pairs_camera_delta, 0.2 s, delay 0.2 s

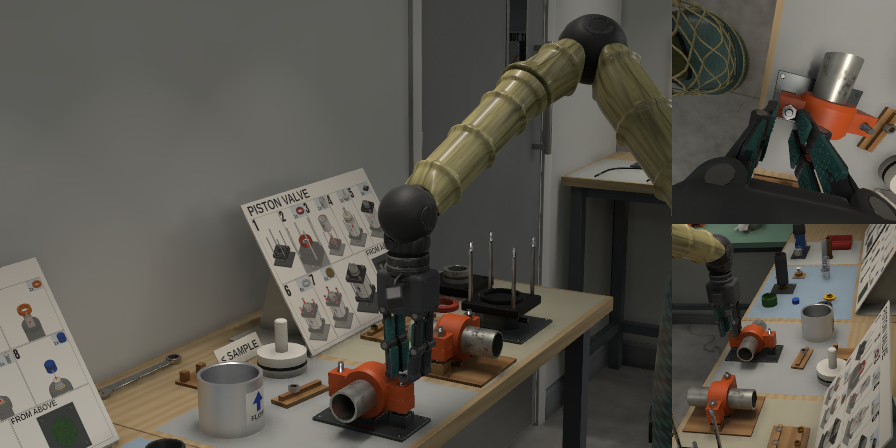R 109 210 1633, 2 97 23, -81 -12 58, 25. Camera 683, -2 -97 -23

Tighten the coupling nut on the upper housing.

position x=-1 y=+0 z=+0 rotation rx=-0.1 ry=-1.4 rz=-0.1 grip=-25
